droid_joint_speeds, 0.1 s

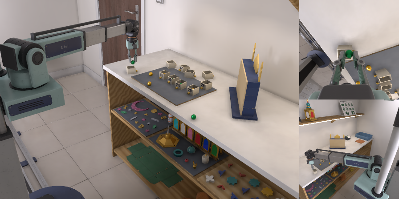R joints -21 86 150 158 0 -86 -48, 767 274 81, 1 0 -100, 93 -36 1, 22. Torso joints 692. Base. Camera -218 -1245 801, 52 70 -49, 81 -59 1

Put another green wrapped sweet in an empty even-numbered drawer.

[0.02, 0.00, -0.020, -0.020, 0.04, 0.00, 0.14, 0.82, 0.000, 0.000, 0.000, 0.00]
